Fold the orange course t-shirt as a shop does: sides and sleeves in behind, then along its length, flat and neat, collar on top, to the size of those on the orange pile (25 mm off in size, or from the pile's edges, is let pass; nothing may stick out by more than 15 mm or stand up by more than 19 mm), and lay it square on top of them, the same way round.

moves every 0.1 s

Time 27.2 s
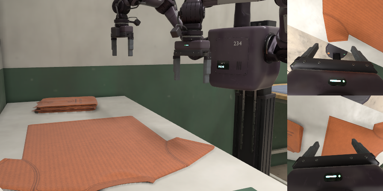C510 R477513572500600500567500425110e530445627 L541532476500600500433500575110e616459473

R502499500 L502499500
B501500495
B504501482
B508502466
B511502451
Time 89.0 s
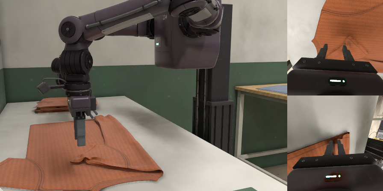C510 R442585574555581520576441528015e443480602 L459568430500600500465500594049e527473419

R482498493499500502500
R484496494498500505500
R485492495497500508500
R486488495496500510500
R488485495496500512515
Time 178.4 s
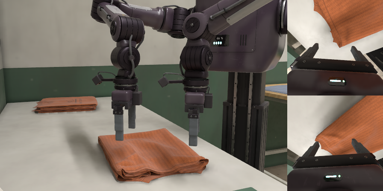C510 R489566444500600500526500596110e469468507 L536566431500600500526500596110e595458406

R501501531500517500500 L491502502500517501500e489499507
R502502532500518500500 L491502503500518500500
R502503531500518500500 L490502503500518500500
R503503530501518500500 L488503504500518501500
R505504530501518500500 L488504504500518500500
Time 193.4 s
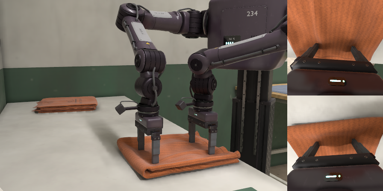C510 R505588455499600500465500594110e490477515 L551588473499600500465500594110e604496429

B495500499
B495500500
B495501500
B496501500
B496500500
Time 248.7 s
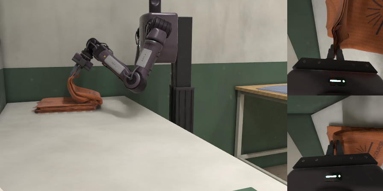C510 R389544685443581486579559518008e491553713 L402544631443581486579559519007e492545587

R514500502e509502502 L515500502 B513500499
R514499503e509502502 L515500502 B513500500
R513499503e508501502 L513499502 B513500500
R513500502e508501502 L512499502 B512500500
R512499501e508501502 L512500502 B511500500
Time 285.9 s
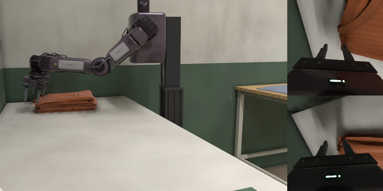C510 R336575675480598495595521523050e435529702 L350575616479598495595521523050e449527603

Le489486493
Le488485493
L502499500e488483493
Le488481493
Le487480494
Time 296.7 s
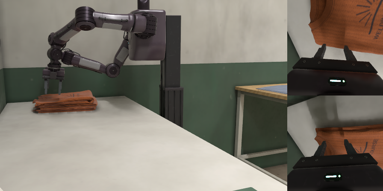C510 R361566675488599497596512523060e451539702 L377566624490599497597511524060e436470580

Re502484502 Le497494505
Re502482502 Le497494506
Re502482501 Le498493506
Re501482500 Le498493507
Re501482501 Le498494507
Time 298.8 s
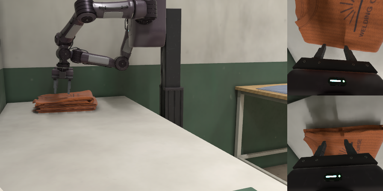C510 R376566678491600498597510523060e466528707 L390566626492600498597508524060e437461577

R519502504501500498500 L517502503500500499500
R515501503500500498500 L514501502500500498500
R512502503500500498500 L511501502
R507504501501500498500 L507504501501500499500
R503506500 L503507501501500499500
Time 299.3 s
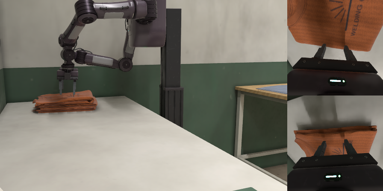C510 R383567680494600499597506524060e471530709 L396568627495600499597505524060e438462575

R501511500500500499500 L501511500500500499500e498503507
R501515501 L501514500500500499500
R501514501500500499500 L501514500500500499500
R501512501 L502512500
R500508503 L501508499
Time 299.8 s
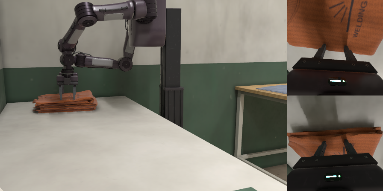C510 R383575680496600499597504524060e471529709 L396575627497600499597504524060e437466578

R500505506 L502505498
R500503507 L501503498
R500503507 L501503498
R500503505 L501503499
R500504502 L501504499
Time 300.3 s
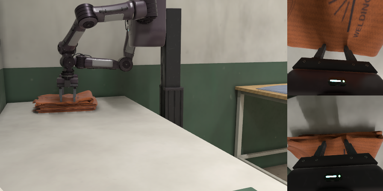C510 R382577683496600499597504524060e472529709 L396577626497600499597504524060e437467578

R501504501 L501504500
R501504501 L502504500
R501505501 L502505500
R501506501 L501506499
hold
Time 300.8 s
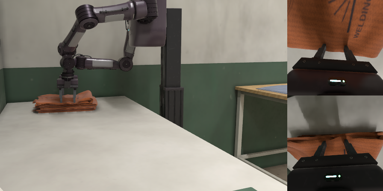C510 R382578683496600499597504523060e471529709 L396579626496600499597504524060e437468579

hold
hold
R501505501
R501501501 L502501499
R501496501 L502496499
R501491501 L501491500
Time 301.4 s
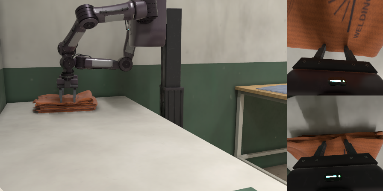C510 R382578683497600499597503523060e471529709 L396578626497600499597503524060e437468578

R501486500 L501486500
R502484500 L502483500
R502483500 L503483500
R505484500500499501500 L505485501500500501500
R508486500499499503500 L507486502499500502500
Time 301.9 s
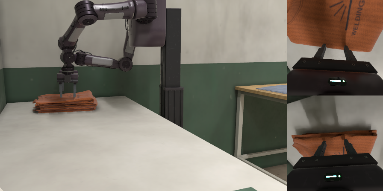C510 R383570684495600499597505524060e472529709 L397570627496600499597504524060e438463575

R513489501499500503500 L511488503499500503500
R516491502500500503500 L516491505499500503500
R517493502500500502500 L517494505499500503500e501496497
R517496503 L516495505e501497497
R517498503500500501500 L516497504e501498497
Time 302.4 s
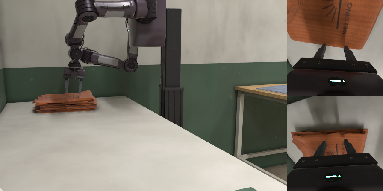C510 R391565685491600498597509524060e480531711 L404565629491600498597510524060e439461572

R517498503500500501500 L517498504500500500500e501498497
R516498503 L517498504
R515499503 L516499504500500501500
R513499502 L513500503
R510499501 L510500502
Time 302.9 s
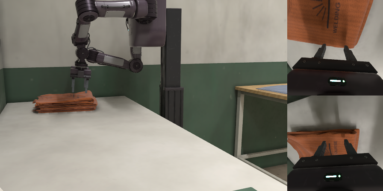C510 R399565686490599498597510524060e488532714 L412565631490599498597511524060e440461571

R506500501500500501500 L506500501
hold
L501499500
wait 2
R501499500
R502499500 L502500501
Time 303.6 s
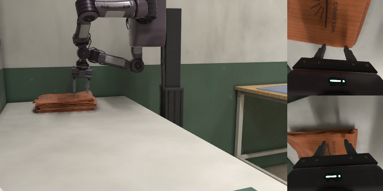C510 R400565686489599498596511524060e490532714 L414565631490599498597510524060e440461571

R504500500500500499500 L504500501
R505500501 L505500501500500499500
R506500501500500499500 L506500501
R507501501500500499500 L507501502500500499500
R507502501500500498500 L507502502500500498500
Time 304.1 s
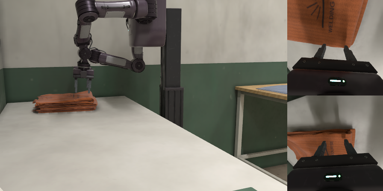C510 R403565687491600498597509524060e492532714 L416566632492600498597509524060e440461571

R507502501 L506502502501500498500
R506502501501500498500 L506502502501500498500
R506503501 L506503502
R505504501500500498500 L505503501500500499500
R505504501500500498500 L505504501500500498500
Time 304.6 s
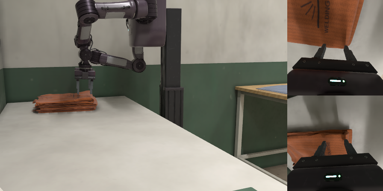C510 R405568687495600499597505524060e493532714 L419567633495600499597505524060e440463571

R503503501 L504504501
R502505501501500499500 L502505500501500499500
R502506501 L501506499501500499500
R501507501500500499500 L501507499500500499500
R501508501 L502507500
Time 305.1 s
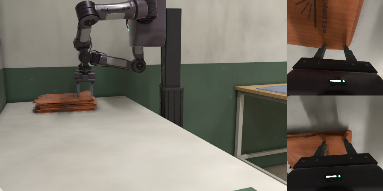C510 R406571688497600499597503524060e493532714 L419571633497600499597503524060e440465572

R501507501 L502508500500500499500
R501508502500500499500 L502508500
R501508501 L502507500
R501507501 L501507500
R502507501 L501507500
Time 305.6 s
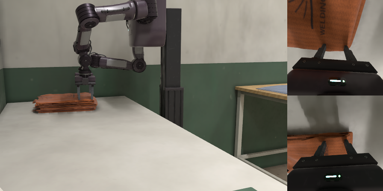C510 R406576688498600499597502524060e493532714 L420576633498600499597502524060e440468573

R502507502 L502507500
R502506501 L502506499
R502506501 L502506499e499501502
R502506501 L502506500
R502506502 L501505500
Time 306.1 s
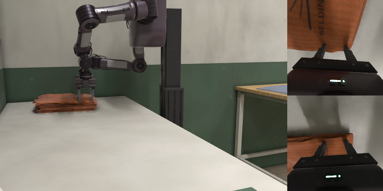C510 R406578689498600499597502524060e494532715 L420579633498600500597502524060e439469573

L501504500
R502505501 L502504500
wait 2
R502503501 L501502499
R502500501 L501499499
R502497501 L501496500
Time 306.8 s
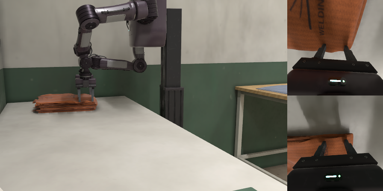C510 R406578689498600499597502524060e494532715 L420578633498600500597502524060e440469573

R502493501 L501493500
R502490501 L502489500
R501488500 L502487500
R501487500 L501487500
R501487499 L501487501
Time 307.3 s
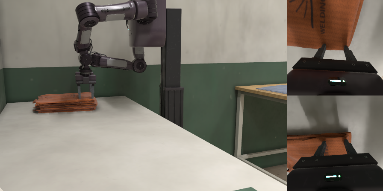C510 R407573689498600499597502524060e494532714 L420573633498600499597502524060e440466572

R501488498 L500488502
R501489497500500501500 L500489503500500501500
R501490496500500502500 L500490504
R503491494 L499491506500500501500
R503492493500500501500 L499493508499500502500
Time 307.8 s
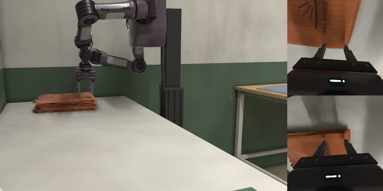C510 R407567687497600499597503524060e493532714 L420567635497600500597503524060e439464572

R502493492e497500504 L499494508
R502495493499500501500 L499495507
R502496494 L499496506
R502498496500500501500 L500498504500500501500
hold
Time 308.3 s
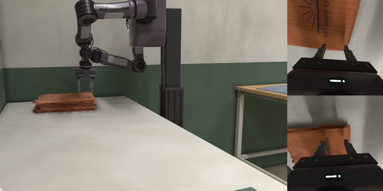C510 R408565684495600499597505524060e493532715 L419565638495600499597505524060e438463575

hold
R501499500
L501499500
R501498500500500501508 L501498500500500501508
R500496500499500502500 L501496499500500502500
R500493500499500503517 L501493498499500503517
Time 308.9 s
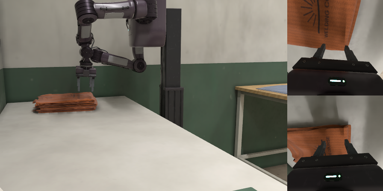C510 R407564684493600498597508524070e493532716 L419564638493600498597507524071e438462575

R501491500499500504500 L501490497499500504500e500491499
R501490501499500506509 L501489497499500506508
R501488501499500507500 L501488496498500507500
R500486501498500507508 L501487496498500507508
R500487502498500507500 L501486496498500507500
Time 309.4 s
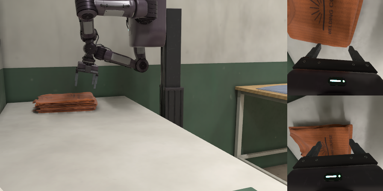C510 R407557684481598495595519524094e497532719 L419558636481598496595519524093e438458574

R499487502498500507508 L502486495498500507509
R500486501498500508500 L502486495498500508500
R501486501498500508508 L502487496499500508508e500490500
R501487502499500507500 L502487495498500507500e500486502
R501488502499500507500 L502488496498500507500e499485505
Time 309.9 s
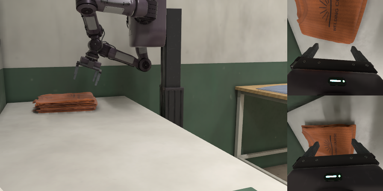C510 R407550685467594492591533523110e502531723 L419550633468594492592533522110e439452573

R500489501498500506500 L502489497498500506500e499486505
R501491501498500505500 L502491497499500505500e499488506
R501493500499500504500 L502493497499500504500
R501495500500500503500 L502496498499500503500
L501498499
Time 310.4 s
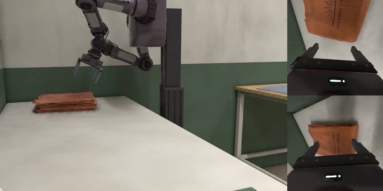C510 R407547685460591491589541522110e505530727 L420547632460591490589541522110e438447576

hold
hold
hold
B498500500
B490500500
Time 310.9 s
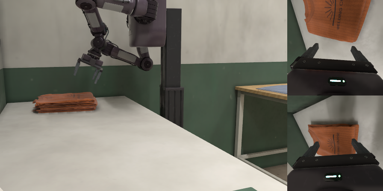C510 R407547685460591491589541522110e505530727 L420547632460591490589541522110e438447576

B479500500
B469500500
B459500500
B451500501
B444500501
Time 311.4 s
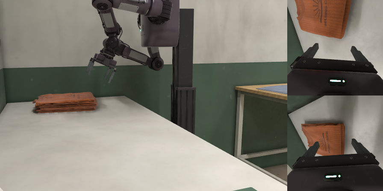C510 R429546689460591490589541522110e524529731 L442547635460591490589541522110e457446579

B439500500
B436500500
B434500501
B434500501
B436500500
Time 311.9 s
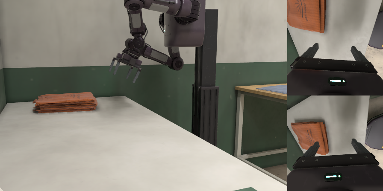C510 R464546694460591490588541522110e558529736 L477547641460591490589541522110e492447584

B441500500
B446500501
B453500501
B461500500
B470500500
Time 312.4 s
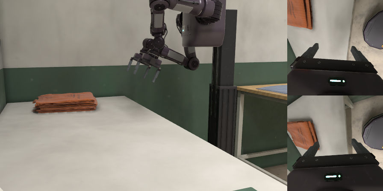C510 R490546698460591490588541522110e585530740 L503547645460591490588541522110e520447588

B480500500
B491500500
hold
hold
hold
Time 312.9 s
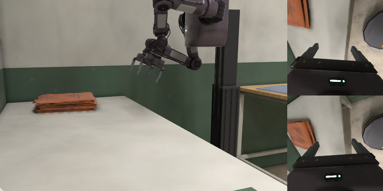C510 R492547698461591490589541523110e591530741 L506547645461591490589541522110e525447589

hold
hold
hold
hold
hold
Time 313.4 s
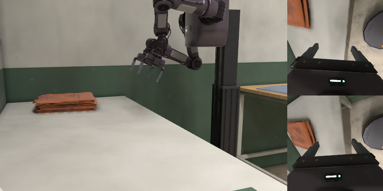C510 R493547699460591490588541523110e591529741 L507547645460591490589541522110e525447589

L500500499
hold
R501499500
hold
hold
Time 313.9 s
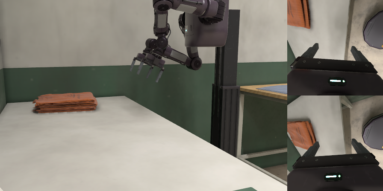C510 R493547699460591490588541523110e591530741 L507547645460591490589541522110e525447589

hold
hold
hold
hold
hold
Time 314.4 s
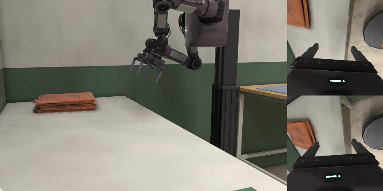C510 R493547699460591490588541523110e591530741 L506547645460591490589541522110e525447589

done
